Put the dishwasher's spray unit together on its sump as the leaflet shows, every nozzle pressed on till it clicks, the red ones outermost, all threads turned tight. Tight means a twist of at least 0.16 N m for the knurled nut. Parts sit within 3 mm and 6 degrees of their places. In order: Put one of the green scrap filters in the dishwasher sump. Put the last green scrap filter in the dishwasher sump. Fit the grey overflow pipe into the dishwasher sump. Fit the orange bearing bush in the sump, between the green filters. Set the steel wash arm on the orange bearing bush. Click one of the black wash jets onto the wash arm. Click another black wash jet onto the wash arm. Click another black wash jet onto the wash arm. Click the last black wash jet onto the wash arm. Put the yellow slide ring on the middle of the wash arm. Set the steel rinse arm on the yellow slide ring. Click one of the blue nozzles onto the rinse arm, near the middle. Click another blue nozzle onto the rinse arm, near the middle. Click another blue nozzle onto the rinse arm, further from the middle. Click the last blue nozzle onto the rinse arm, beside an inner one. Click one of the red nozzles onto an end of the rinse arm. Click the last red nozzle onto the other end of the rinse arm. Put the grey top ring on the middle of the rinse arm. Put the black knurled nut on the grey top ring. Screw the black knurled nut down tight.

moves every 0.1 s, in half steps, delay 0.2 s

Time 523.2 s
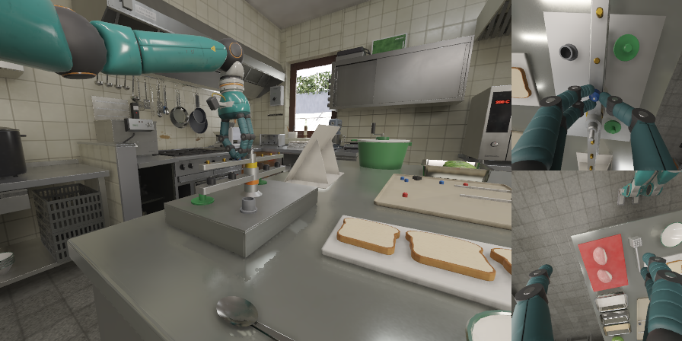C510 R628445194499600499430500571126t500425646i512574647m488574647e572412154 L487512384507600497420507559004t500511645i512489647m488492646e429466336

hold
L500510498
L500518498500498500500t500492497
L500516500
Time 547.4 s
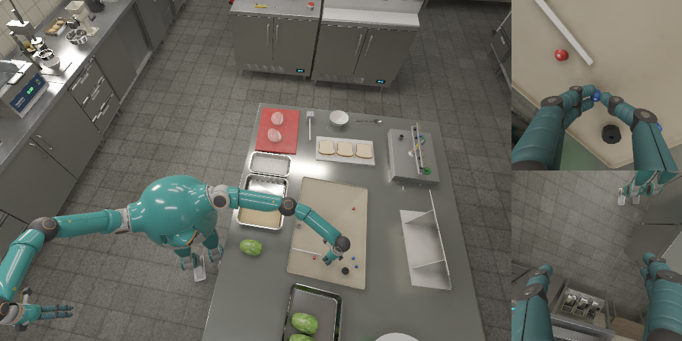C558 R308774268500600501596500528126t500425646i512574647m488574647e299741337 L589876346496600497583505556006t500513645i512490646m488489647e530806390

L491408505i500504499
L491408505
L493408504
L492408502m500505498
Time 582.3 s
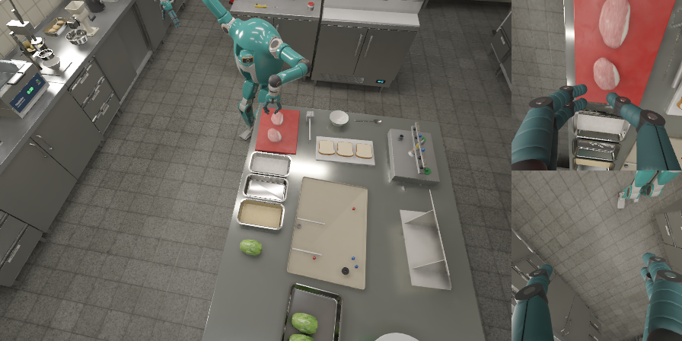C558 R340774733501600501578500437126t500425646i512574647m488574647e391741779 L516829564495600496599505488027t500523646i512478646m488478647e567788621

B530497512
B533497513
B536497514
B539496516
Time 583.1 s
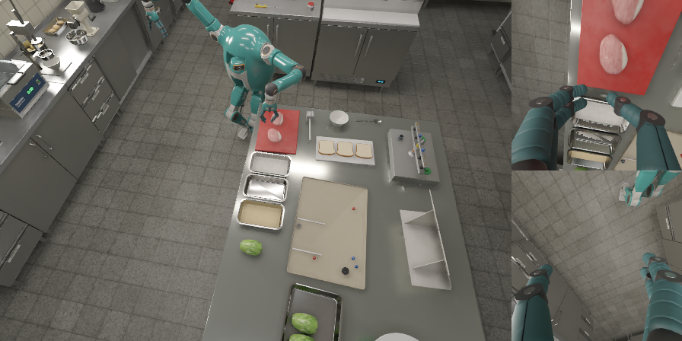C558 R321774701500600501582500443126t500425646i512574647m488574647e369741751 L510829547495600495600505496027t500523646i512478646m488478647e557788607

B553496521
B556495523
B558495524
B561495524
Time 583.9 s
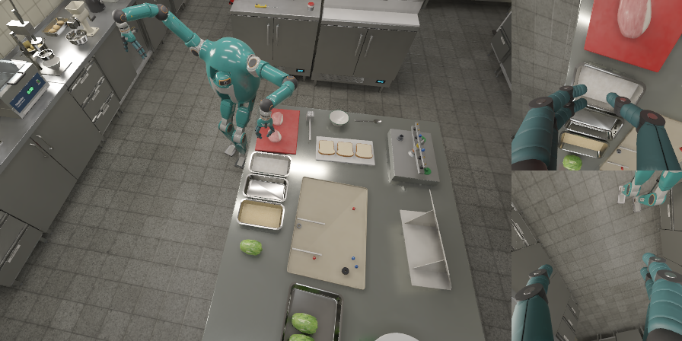C558 R296774642500600501589500455126t500425646i512574647m488574647e336741698 L504829514496600495599505509027t500523646i512478646m488478647e542788580

B570494527
B572495528
B572495529
B573494529
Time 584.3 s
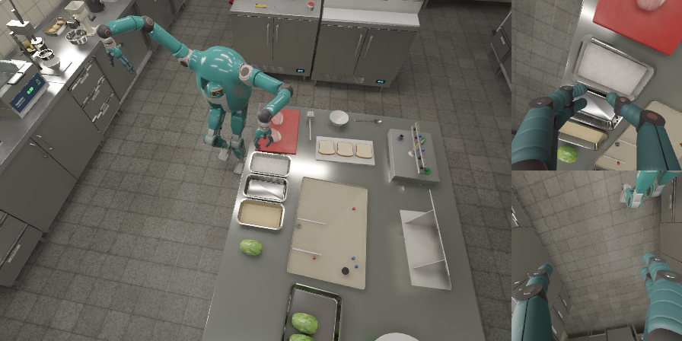C558 R284774605500600501593500462126t500425646i512574647m488574647e320741664 L502829495496600494598505517027t500523646i512478646m488478647e535788563

B574494530
B575494530
B576494530
B577494530
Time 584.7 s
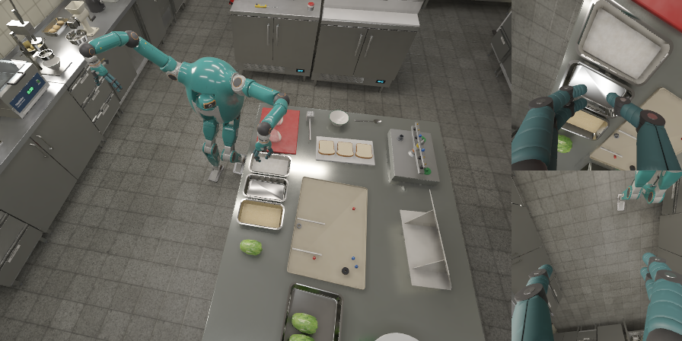C558 R275774564500600501596500471126t500425646i512574647m488574647e306741626 L501829473496600494596505526027t500523646i512478646m488478647e528788545

B577495530
B577495531
B576494531
B576494530
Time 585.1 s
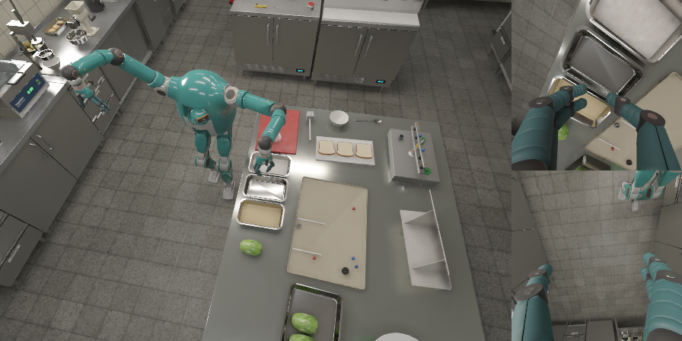C558 R269774520500600501598500479126t500425646i512574647m488574647e294741585 L503829450497600494594505535027t500523646i512478646m488478647e523788524

B576494530
B576494530
B575494530
B574495529
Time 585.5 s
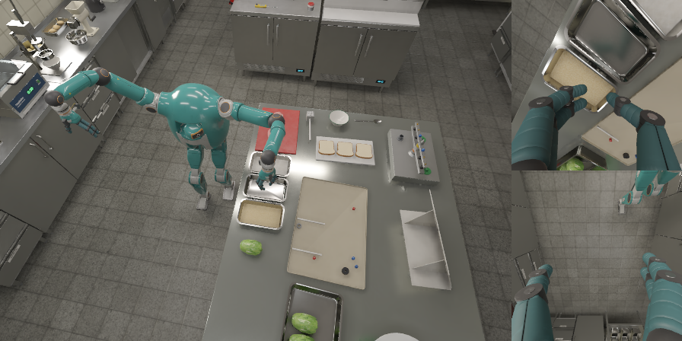C558 R268774476500600501599500489126t500425646i512574647m488574647e286741543 L507829428498600493590505543027t500523646i512478646m488478647e520788504

B573495529
B572494529
B570494528
B568495527
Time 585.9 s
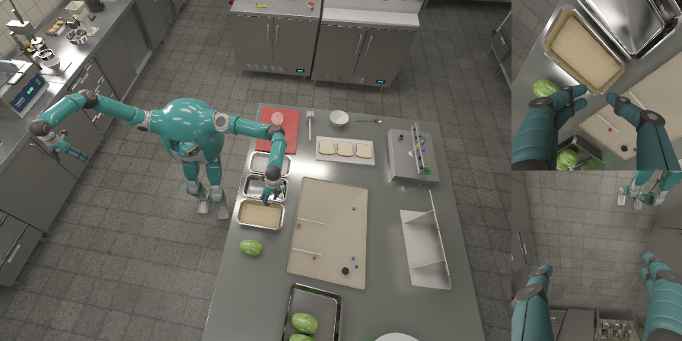C558 R270774433500600501600500497126t500425646i512574647m488574647e283741502 L513829407498600493586505551027t500523646i512478646m488478647e519788483

B567495526
B565495526
B564495526
B562495525
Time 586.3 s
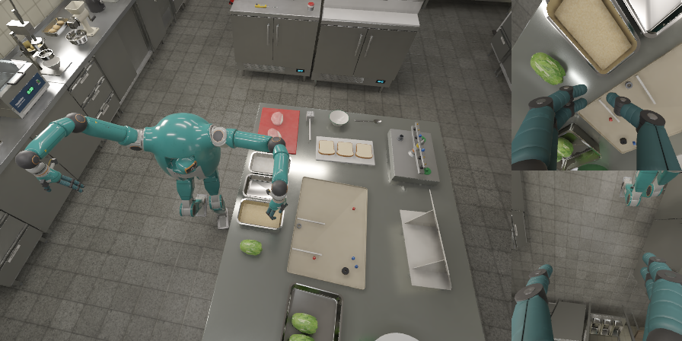C558 R275774399500600501600500505126t500425646i512574647m488574647e283741463 L519829390499600493582505557027t500523646i512478646m488478647e520788465

B560495523
B557495522
B554495522
B551495521
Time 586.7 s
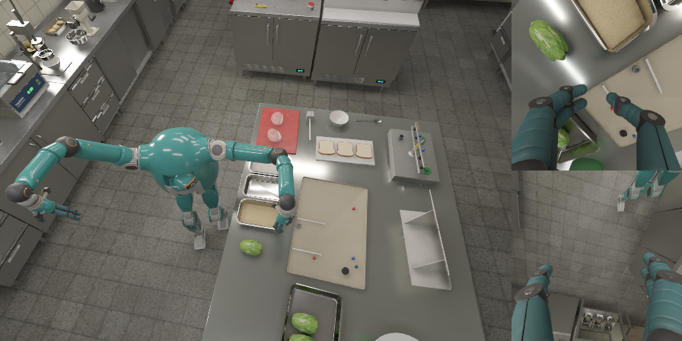C558 R284774359500600501599500513126t500425646i512574647m488574647e285741429 L527829371499600493577505564027t500523646i512478646m488478647e522788448

B549496520
B547496518
B544496517
B540496516
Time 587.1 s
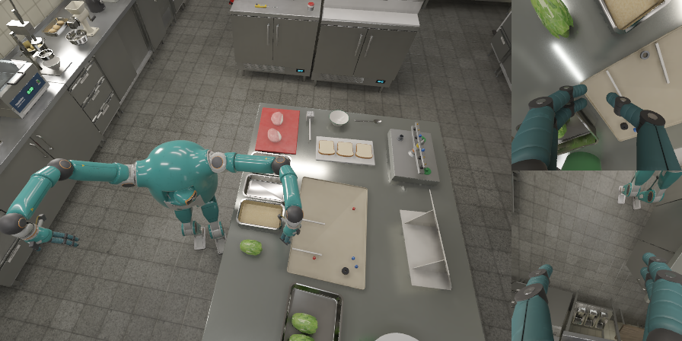C558 R292774330500600501598500519126t500425646i512574647m488574647e290741400 L534829358500600493573505569027t500523646i512478646m488478647e524788434

B537497515
B534497514
B531497512
B528497511
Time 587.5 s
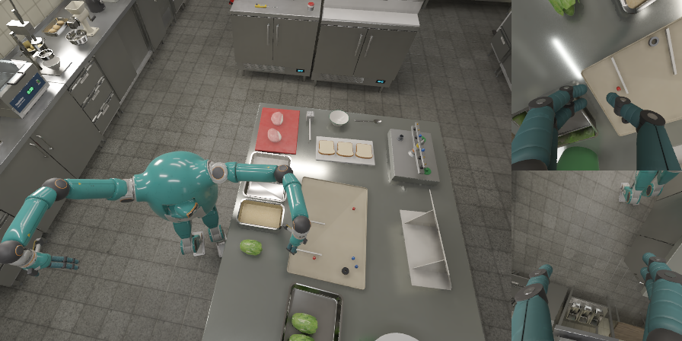C558 R300774308500600501597500524126t500425646i512574647m488574647e294741377 L541829347500600493569505572027t500523646i512478646m488478647e527788423

B525498510
B521498509
B518498507
B514499505
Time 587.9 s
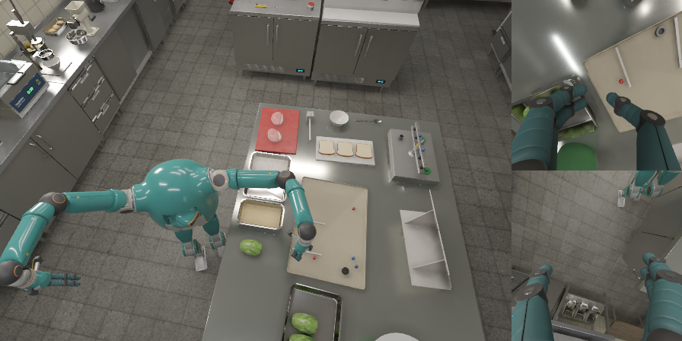C558 R307774292500600501596500528126t500425646i512574647m488574647e298741362 L546829340500600493567505574027t500523646i512478646m488478647e529788415

B511499504
B507499503
hold
hold
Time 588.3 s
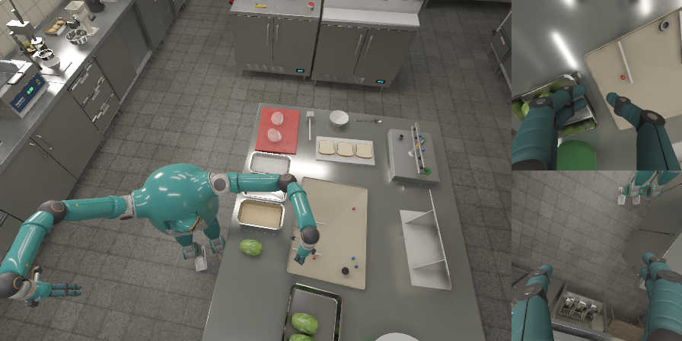C558 R310774285500600501596500529126t500425646i512574647m488574647e300741354 L548829337500600493565505576027t500523646i512478646m488478647e530788411

hold
hold
hold
hold
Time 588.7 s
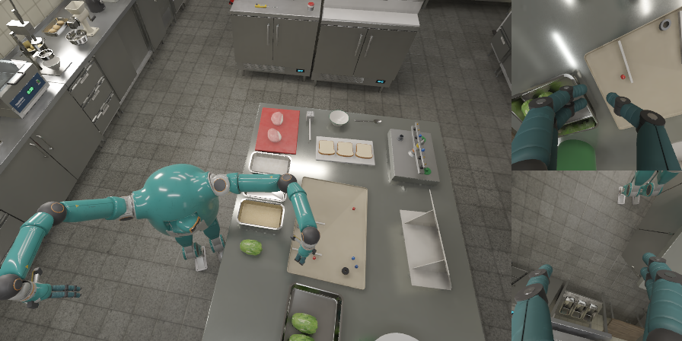C558 R310774284500600501596500529126t500425646i512574647m488574647e300741353 L548829337500600493565505576027t500523646i512478646m488478647e530788411

hold
hold
L510490502499506498500t500499500m500501500
L522484502500514496500t500496499i500502500m500504499
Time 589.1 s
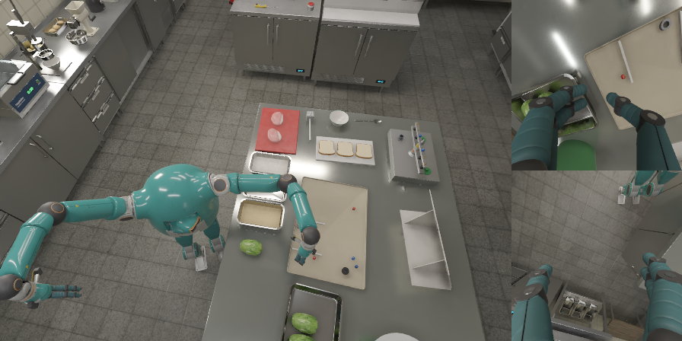C558 R310774284500600501596500529126t500425646i512574647m488574647e300741353 L548829337500600493565505576027t500523646i512478646m488478647e530788411

L530488505501524493500t500499500m500501500
L532498506503532492500i500501500
L534504505503534489500
L534508505503536489500
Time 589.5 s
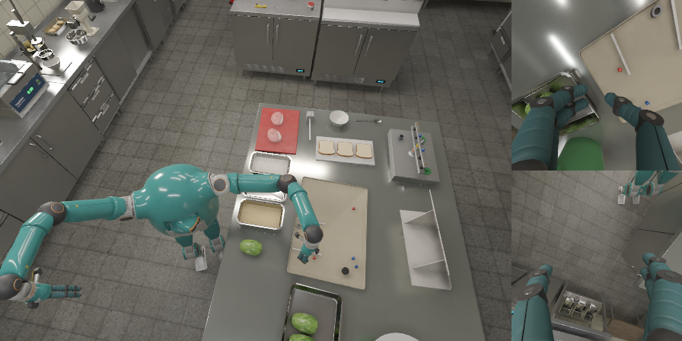C558 R310774284500600501596500530126t500425646i512574647m488574647e300741353 L553827337503600493575502566023t500521645i512480646m488480646e530788410

L534510505503536489500
L534510505505536488500
L532512506505536488500
L531512504503536489500
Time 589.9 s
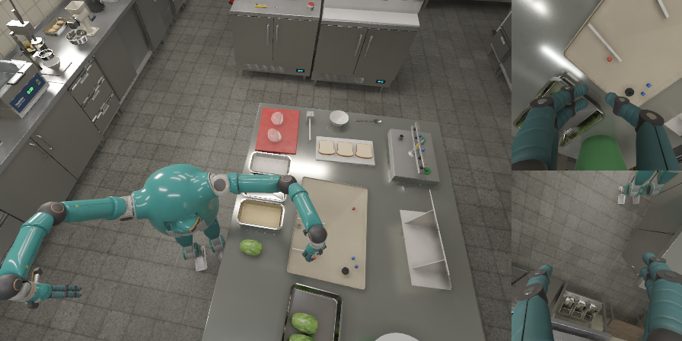C558 R310774284500600501596500529126t500425646i512574647m488574647e300741353 L561829338509599494590494544024t500521646i512480646m488480647e530789410

L532512506505536488500
L532512506505536488500
L532514506506536490500
L532516506508534489500
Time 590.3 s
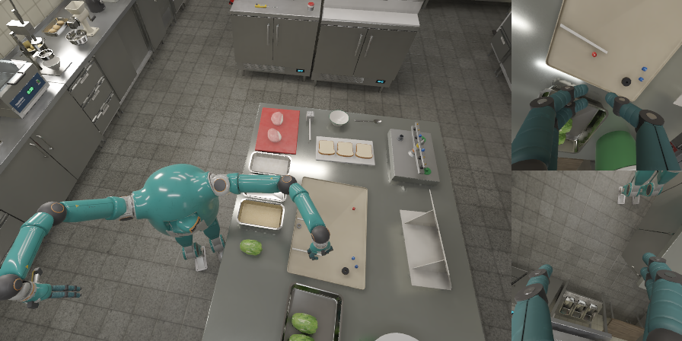C558 R310774284500600501596500529126t500425646i512574647m488574647e300741353 L568831339516599495597485518024t500521646i512480646m488480647e530789410

L531516504508534489500
L531516504508536489500
L530516505509536491500
L530516505511536490500
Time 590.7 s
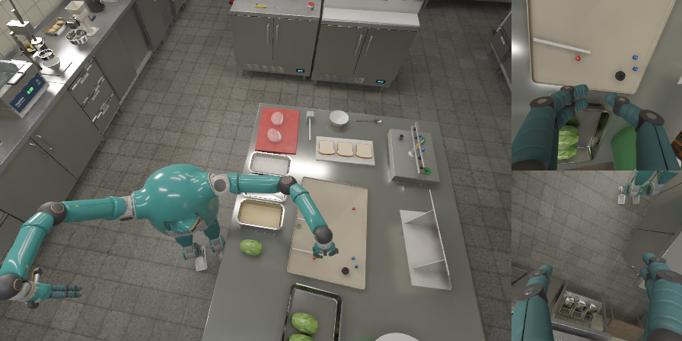C558 R310774284500600501596500529126t500425646i512574647m488574647e300741353 L575834341522597495597478491024t500521646i512480646m488480647e530790410

L531516504510534488500
L531518504510534488500
L531518507511534490500
L530516505511536490500
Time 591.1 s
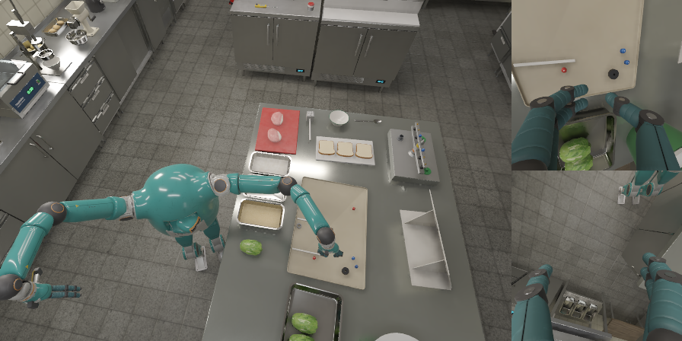C558 R310774284500600501596500529126t500425646i512574647m488574647e300741353 L581837342527596496590473467024t500521646i512480646m488480647e531792409

L530516505512534489500
L530518505513534491500
L530520505513534491500
L531518507513534491500
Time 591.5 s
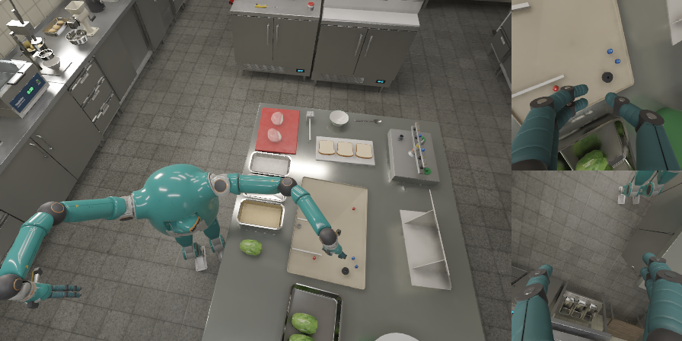C558 R310774284500600501596500530126t500425646i512574647m488574647e300741353 L588841343533594496576471442024t500521646i512480646m488480647e531793409

L530518505515534490500
L530518505515532490500
L528520506515532490500
L528520506515534490500
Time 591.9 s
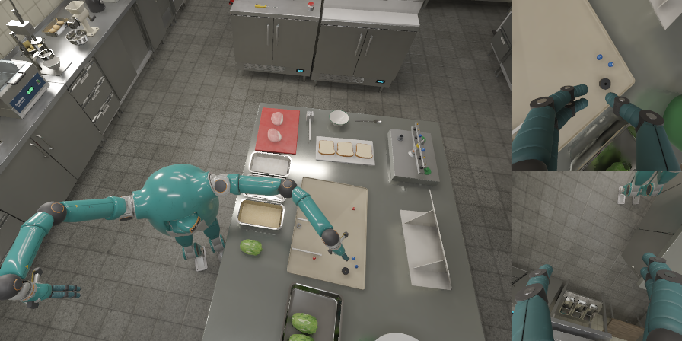C558 R310774284500600501596500529126t500425646i512574647m488574647e300741353 L595846344539592497554474420024t500521646i512480646m488480647e531795408

L530520505515534490500
L530520505515532490500
L528522506518530491500
L528522506518532491500
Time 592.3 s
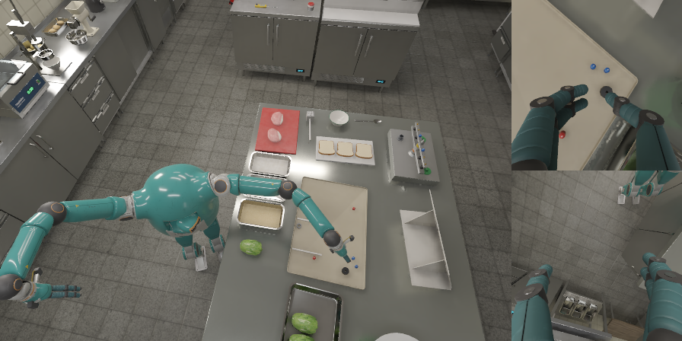C558 R310774284500600501596500529126t500425646i512574647m488574647e300741353 L602850345545589497531481407024t500521646i512480646m488480647e531797407

L528522506518532491500
L528522506519532490500
L525524505519530490500
L525524505519530490500
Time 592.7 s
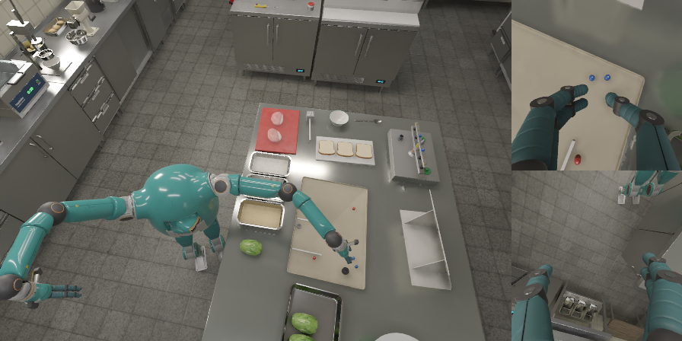C558 R310774284500600501596500529126t500425646i512574647m488574647e300741353 L607854347549587498510492401024t500521646i512480646m488480647e531800405

L526524507519530490500
L526524507520530492500
L522526504520530492500
L520528503520528492500
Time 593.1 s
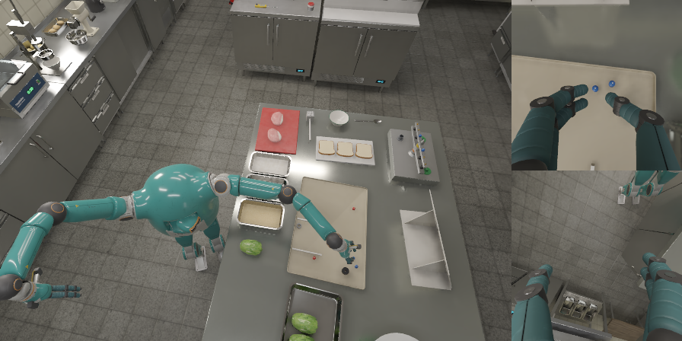C558 R310774284500600501596500530126t500425646i512574647m488574647e300741353 L614859348556583499484509402024t500521646i512480646m488480647e530803403

L518530504515520494500
L513530502509512495500
L507520501
L503508501502502499500
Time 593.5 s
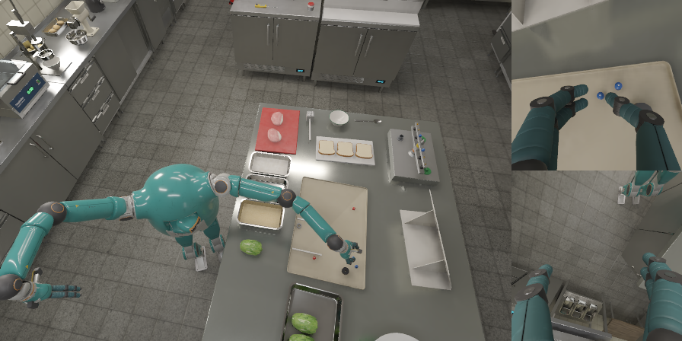C558 R310774284500600501596500529126t500425646i512574647m488574647e300741353 L618865349560580499467523408024t500521646i512480646m488480647e530806400

hold
L500498500
L502500499
L511504499
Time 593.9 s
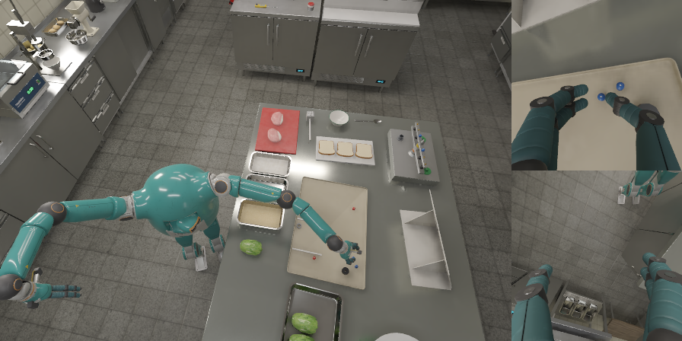C558 R310774284500600501596500530126t500425646i512574647m488574647e300741353 L619867349560580499466524409024t500521646i512480646m488480647e530808400

L520510499498500501500
L513524500
L504536500
L501542502
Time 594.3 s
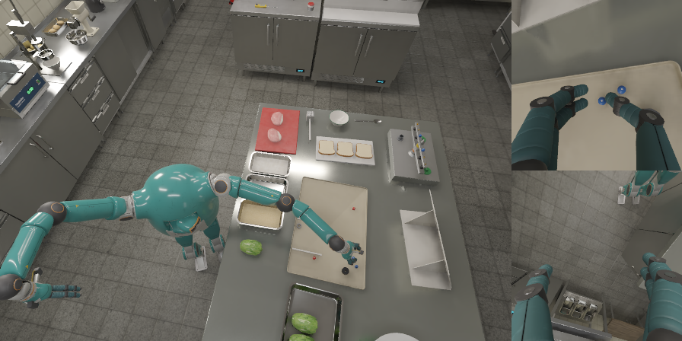C558 R310774284500600501596500529126t500425646i512574647m488574647e300741353 L622868349560580498466524409024t500521646i512480646m488480647e528810396

L500540500
L500530500
L500520500
hold
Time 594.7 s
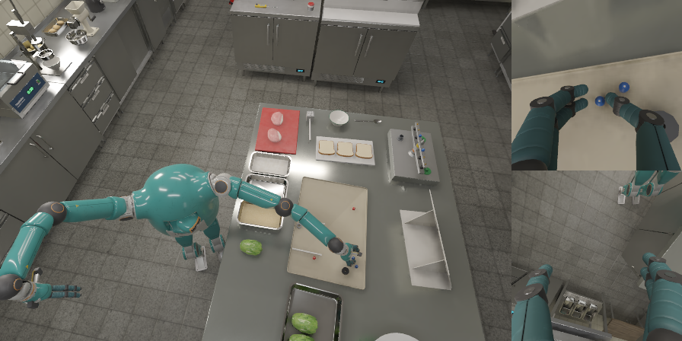C558 R310774284500600501596500529126t500425646i512574647m488574647e300741353 L622877349560580498466524409024t500521646i512480646m488480647e527815392

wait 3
L500500500t500501500
hold
hold
Lt500498500m500504500
Lt500495502m500504501
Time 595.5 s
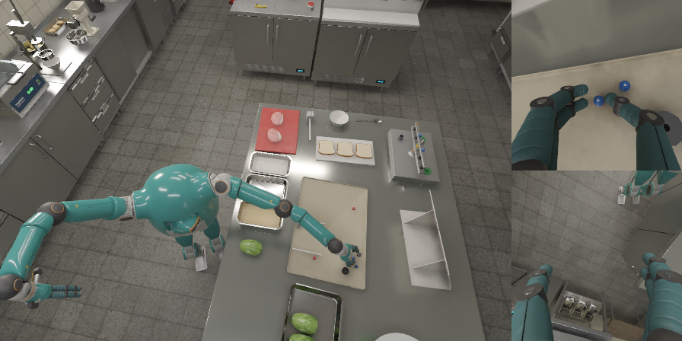C558 R310774284500600501596500530126t500425646i512574647m488574647e300741353 L622878349560580498466524409024t500521645i512480646m488480647e526816391

Lm500505501
Lt500497501m500505500
Lm500507499
Lt500499500m500507498
Lt500498500m500507498
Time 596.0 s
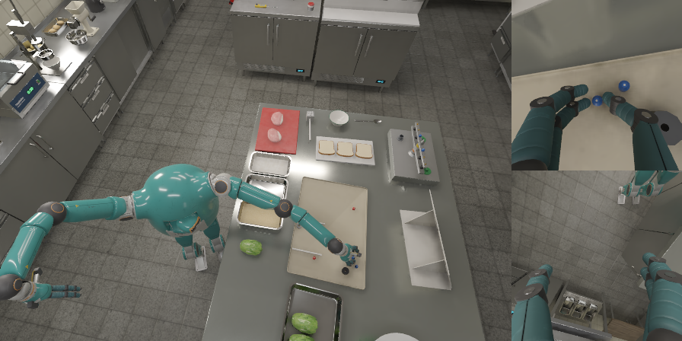C558 R310774284500600501596500529126t500425646i512574647m488574647e300741353 L622878349560580498466524409017t500517647i512480646m488484648e526816391

Lm500507498
Lt500498500m500507498
Lm500507498
Lm500508497
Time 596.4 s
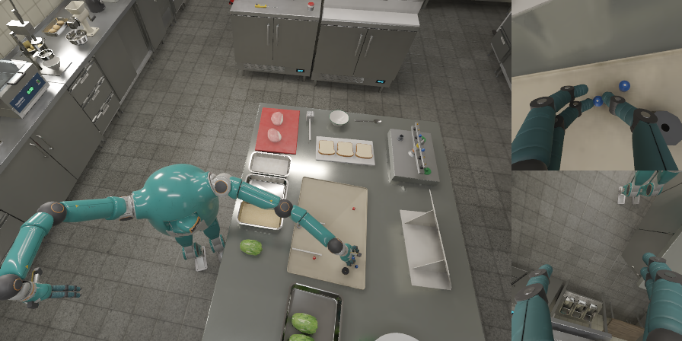C558 R310774284500600501596500530126t500425646i512574647m488574647e300741353 L622878349560580498466524409015t500516647i512480646m488489647e526816391

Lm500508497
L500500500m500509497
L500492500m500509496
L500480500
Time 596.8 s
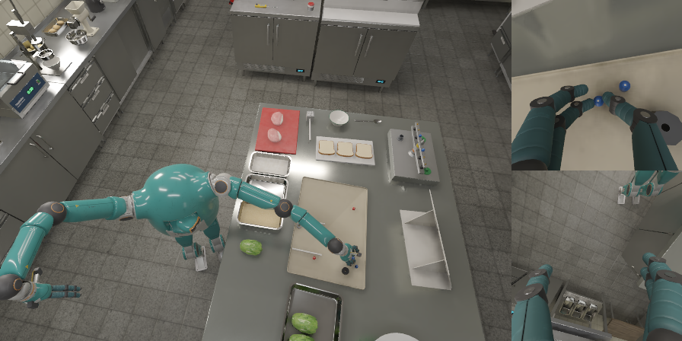C558 R310774284500600501596500530126t500425646i512574647m488574647e300741353 L622878349560580498466524409015t500517647i512480646m488490647e526816391

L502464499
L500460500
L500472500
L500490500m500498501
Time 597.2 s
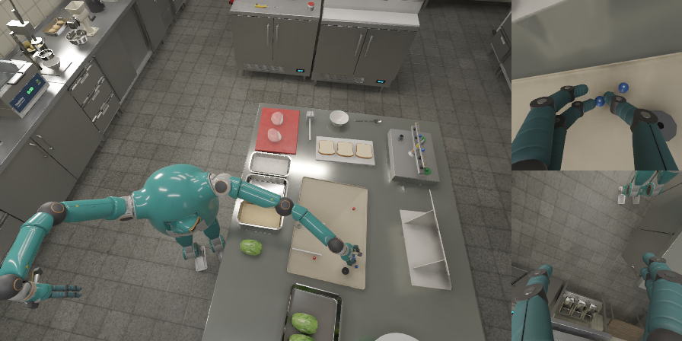C558 R310774284500600501596500529126t500425646i512574647m488574647e300741353 L622874349560580498466524409015t500519648i512480646m488492646e527814393

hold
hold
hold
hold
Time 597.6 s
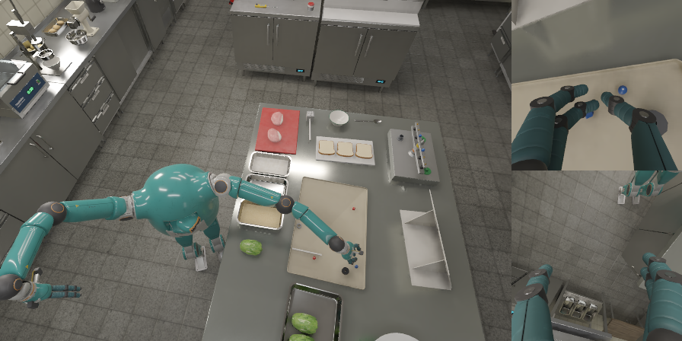C558 R310774284500600501596500529126t500425646i512574647m488574647e300741353 L622871349560580498466524409010t500515647i512480646m488496644e528811394

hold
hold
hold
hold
